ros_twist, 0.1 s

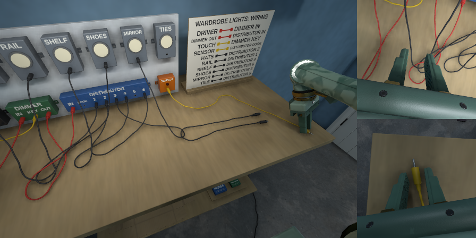R 371 -618 15, -46 -15 -87, -30 95 -1, 26. L 506 319 203, 52 1 -85, 0 -100 -1, 27. Base. Head -20 45. Camera 153 -28 469, 66 -24 -71, -34 -94 0

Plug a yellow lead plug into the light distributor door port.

right_twist: {linear: {x: 0.005, y: -0.001, z: 0.000}, angular: {x: 0.00, y: 0.00, z: 0.00}}
right_gripper: {position: 0.000}
left_twist: {linear: {x: 0.000, y: 0.000, z: 0.000}, angular: {x: 0.00, y: 0.00, z: 0.00}}
left_gripper: {position: 0.027}
cmd_vel: {linear: {x: 0.000, y: 0.000}, angular: {z: 0.00}}
head: {pan: 0.00, tilt: 0.00}
